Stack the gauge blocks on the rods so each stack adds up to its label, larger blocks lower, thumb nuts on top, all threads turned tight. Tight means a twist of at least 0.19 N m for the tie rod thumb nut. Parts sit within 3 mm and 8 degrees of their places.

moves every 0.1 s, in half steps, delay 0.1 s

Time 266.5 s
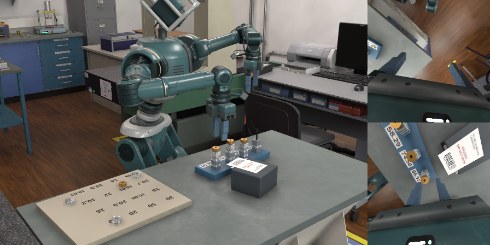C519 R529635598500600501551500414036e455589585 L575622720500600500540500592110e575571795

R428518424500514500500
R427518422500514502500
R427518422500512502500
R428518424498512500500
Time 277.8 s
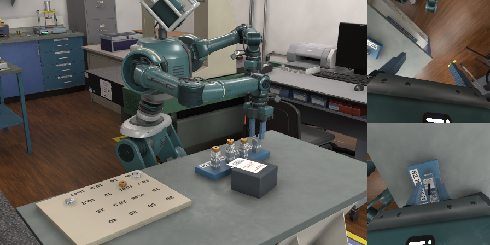C519 R570648640500600500566500425036e506595601 L575622720500600500540500592110e575571795

R493416495
R473418488
R452436478
R429468467500502500500
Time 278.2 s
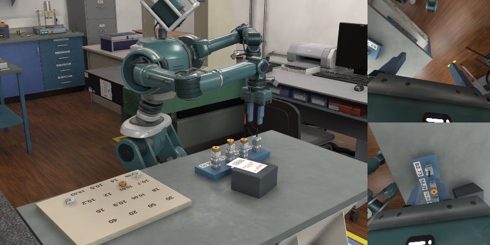C519 R566632638500600500566500425036e504588599 L575622720500600500540500592110e575571795

R411496460500508500500e416492453
R403516458500512500500e404504454
R402522456500516500500e399512461
R404526456500518502500e395512468
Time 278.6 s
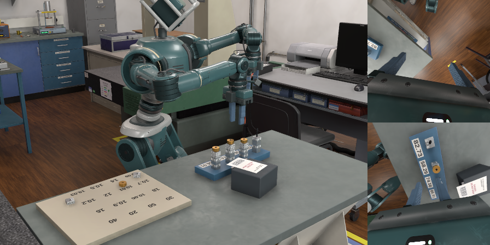C519 R546632630501600500561499421036e487586590 L575622720500600500540500592110e575571795

R404526456500518502500
R403526458500518502500
R403524458498518502500
R404524458498518502500
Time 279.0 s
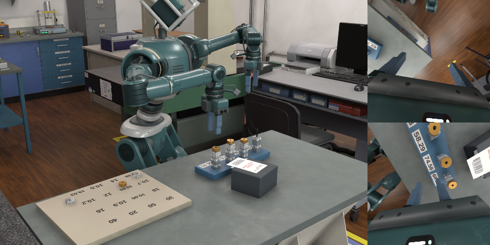C519 R525637621500600500550500413036e462589585 L575622720500600500540500592110e575571795

R404524458500518500500
R404524458500516500500
R404524456500516502500
R404526456500518502500
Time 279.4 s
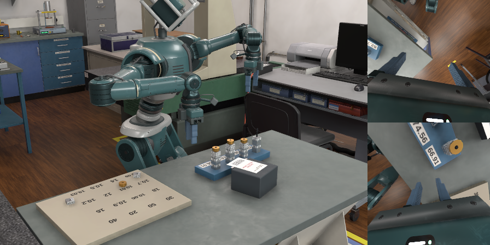C519 R503643611501600500538500407036e435589588 L575622720500600500540500592110e575571795

R403526458500518502500
R403524458498518500500e395490571
R404524456498518500500e406492576
R404526458500518500500e418488580
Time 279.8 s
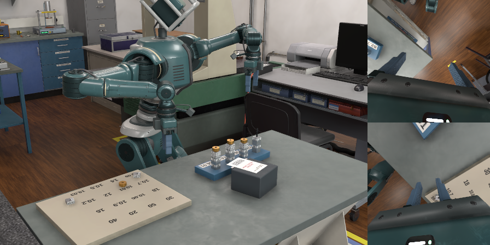C519 R482649602501600500525500403036e410586602 L575622720500600500540500592110e575571795

R406526457500516502500e435486574
R418528463500516502500e450492562
R432528470498518500500e470494548
R457526481498514500500
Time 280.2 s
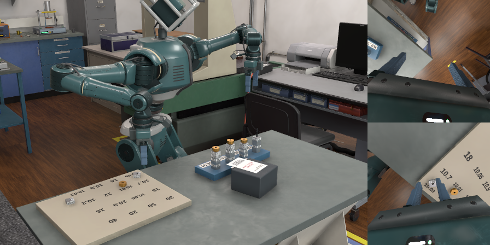C519 R463655594500600500512500401036e395584618 L575622720500600500540500592110e575571795

R477520491500508500500
R493512495
hold
R500500500
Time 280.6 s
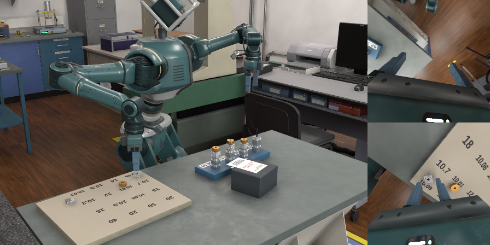C519 R458659592500600500506500400036e392583622 L575622720500600500540500592110e575571795

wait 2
R500508500
R500516502
R502528502
R502534500
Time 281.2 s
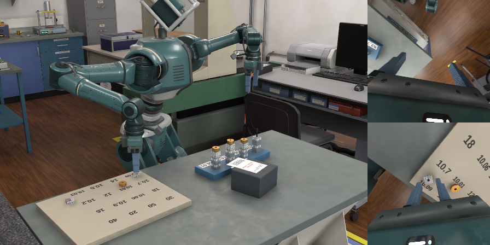C519 R458660592500600500506500400036e393583621 L575622720500600500540500592110e575571795

R500526500
R500514500
R500506500
hold
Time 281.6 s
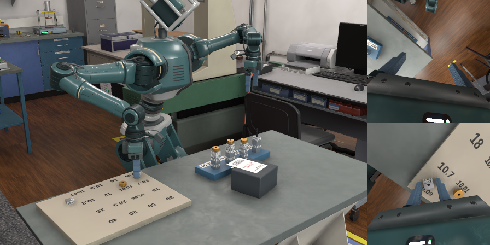C519 R458666592500600500506500400036e394583619 L575622720500600500540500592110e575571795

hold
R500500500500502500484
hold
R500502500500500500500
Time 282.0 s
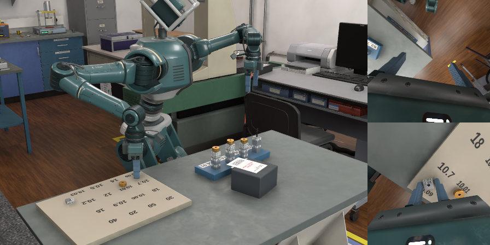C519 R458666592500600500506500400026e394583619 L575622720500600500540500592110e575571795

hold
hold
hold
R502486500e497508505
R507470503
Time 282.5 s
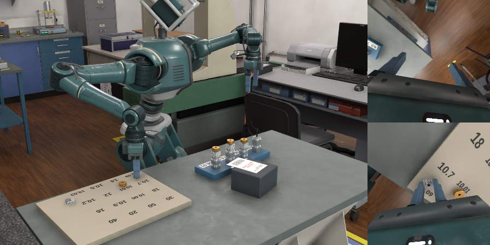C519 R458666592500600500506500400023e394583619 L575622720500600500540500592110e575571795

R523448511
R543434519
R568438530500496500500
R584450536500492500500
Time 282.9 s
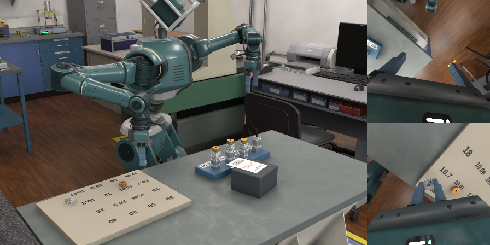C519 R465654595500600500506500400023e395584619 L575622720500600500540500592110e575571795

R591462539500488500500
R594470543500484500500
R596474542502482500500
R597476542502482500500
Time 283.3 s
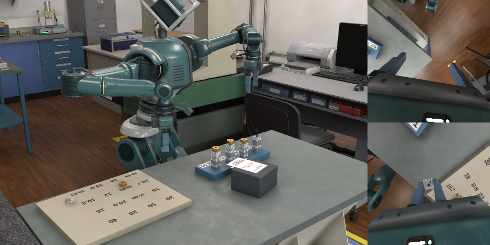C519 R486646604500600500516500401023e408586603 L575622720500600500540500592110e575571795

R597476542500482500500
R598476544500482498500
R598476544502482498500
R596476542502482500500e624502470
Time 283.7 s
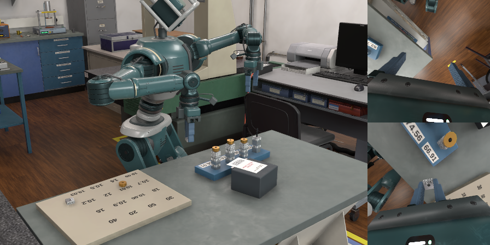C519 R507640613500600500530500405023e433589589 L575622720500600500540500592110e575571795

R596476542500484500500e625494482
R597476542500484498500e621494493
R598476544500482498500e618496504
R596476544500482500500e612492516
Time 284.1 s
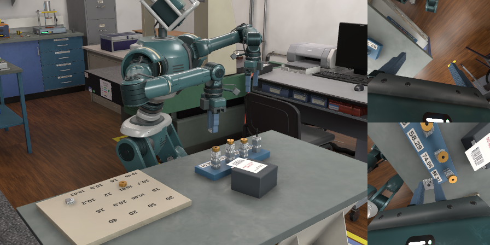C519 R529635622500600500542500409023e461589585 L575622720500600500540500592110e575571795

R596476542500482500500e608486523
R597476542502482498500
R598476544502482498500
R594480543500482498500
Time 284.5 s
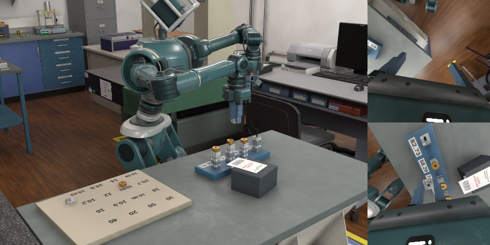C519 R550629631500600500554500416023e486586589 L575622720500600500540500592110e575571795

R584486538500482498500
R571494531500482500500
R548504520500486500500
R527510510500492498500
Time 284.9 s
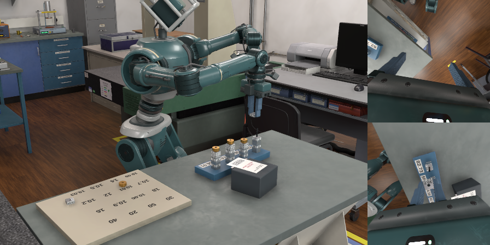C519 R567627639499600500565500424023e504584599 L575622720500600500540500592110e575571795

R511508502
hold
hold
hold
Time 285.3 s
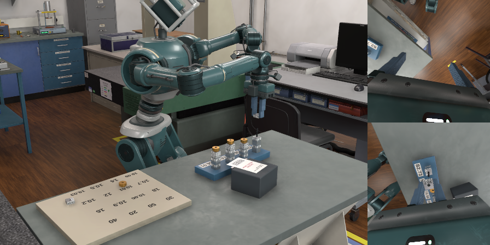C519 R570628639500600500566500425023e506585601 L575622720500600500540500592110e575571795

hold
R500508500
R500520500
R500532500
R500540500
